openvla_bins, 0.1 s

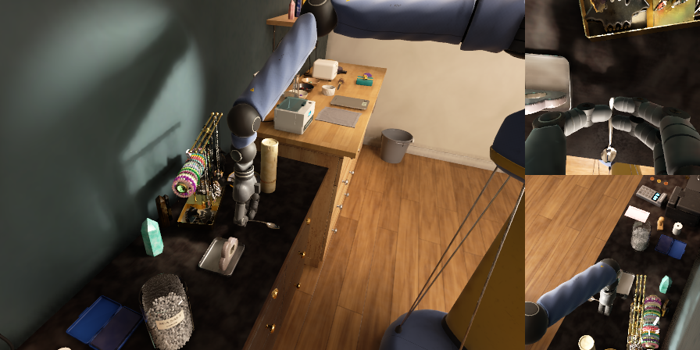R -55 148 1022, 0 83 55, 29 -53 80, 1, tips 0 -13 158, 15 11 160, -15 10 160. Camera 1540, 3 -83 -56

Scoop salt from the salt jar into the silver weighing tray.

128 122 122 128 127 130 1 128 128 128 128 128 128 128 128 128
